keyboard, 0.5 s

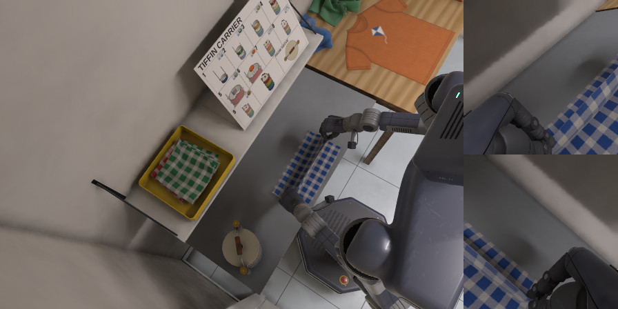R 221 1381 563, -9 100 -4, -91 -6 40, 0, tips 15 39 125, 24 47 125, 8 50 127, -10 43 56, -22 41 51. L 67 1378 309, 2 98 19, 62 14 -77, 0, tips 14 -42 126, 24 -46 124, 7 -49 126, -10 -43 56, -22 -42 51. Base. Camera 1484, -12 93 34, 99 13 0

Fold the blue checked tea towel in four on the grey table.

R> d7 f7 s5 e1 L> d8 f7 s5
